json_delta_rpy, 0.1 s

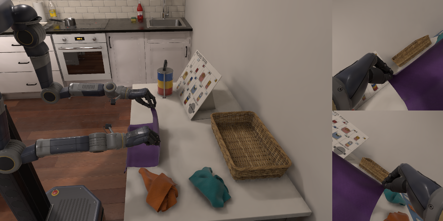R 621 -147 963, 68 16 -71, 70 16 70, 0, tips 15 42 126, 24 48 125, 6 49 127, -10 43 56, -22 42 51. L 618 134 963, 68 -16 -71, -69 16 -70, 0, tips 15 -40 125, 24 -48 125, 4 -49 126, -10 -43 56, -22 -41 51. Base. Camera 604 -872 1604, 7 83 -55, 100 -8 0

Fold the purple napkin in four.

{"right": {"position": {"x": -5.8, "y": -0.2, "z": -4.7}, "rotation": {"roll": -0.5, "pitch": 0.2, "yaw": 0.0}}, "left": {"position": {"x": -4.9, "y": -0.4, "z": -4.1}}}
